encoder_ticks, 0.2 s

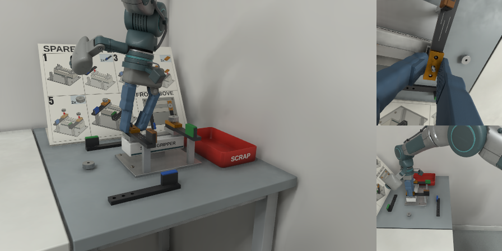R joints 31 68 53 10 66 -44, 656 -332 88, -2 19 -98, -14 97 19, 20. Torso joints 301. Base. Camera -23 -195 280, 89 -38 -26, -39 -92 3
2400,2819,2656,2157,2795,1553,20,301,0,0,2048

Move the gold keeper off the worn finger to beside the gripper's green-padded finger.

2400,2820,2654,2157,2796,1553,13,301,0,0,2048
